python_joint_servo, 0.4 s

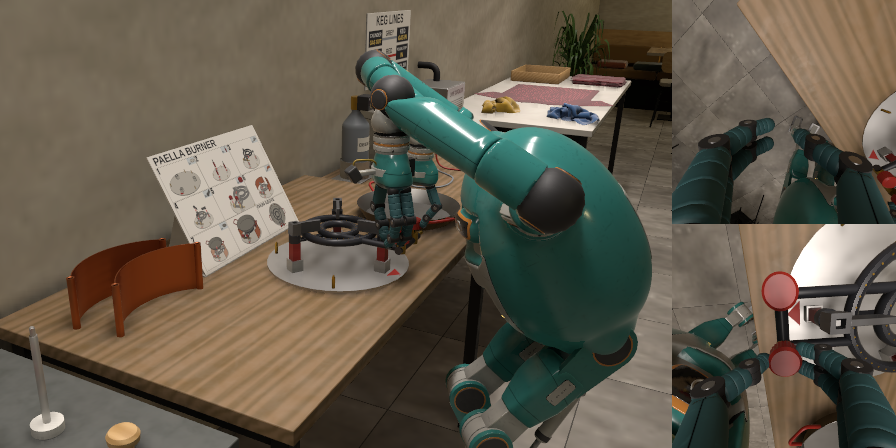R joints 150 47 -84 132 118 -75 144, 278 -12 135, 3 -1 -100, 85 -52 3, 26, tips 0 -22 145, 12 21 146, -12 21 146. L joints 137 105 -74 116 -61 112 -23, 380 355 238, -2 4 -100, 36 -93 -4, 20, tips 0 19 146, 12 -18 147, -12 -19 146. Torso joints 351. Base. Camera 516 1416 650, -4 -94 -34, -100 4 1
right.servo_j([2.616, 0.827, -1.459, 2.307, 2.067, -1.310, 2.510])
right.gripper.move(0.026)
right.move_thumb(0.000, -0.022, 0.145)
right.move_index(0.012, 0.021, 0.146)
right.move_middle(-0.012, 0.021, 0.146)
left.servo_j([2.389, 1.832, -1.294, 2.025, -1.071, 1.952, -0.396])
left.gripper.move(0.020)
left.move_thumb(0.000, 0.019, 0.146)
left.move_index(0.012, -0.018, 0.147)
left.move_middle(-0.012, -0.019, 0.146)
torso.move(0.351)
base.move(0.000, 0.000, 0.000)

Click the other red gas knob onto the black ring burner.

right.servo_j([2.601, 0.817, -1.474, 2.320, 2.037, -1.294, 2.527])
right.gripper.move(0.011)
right.move_thumb(0.000, 0.000, 0.136)
right.move_index(0.012, 0.004, 0.140)
right.move_middle(-0.012, 0.000, 0.138)
left.move_thumb(0.000, 0.019, 0.145)
left.move_middle(-0.012, -0.018, 0.147)
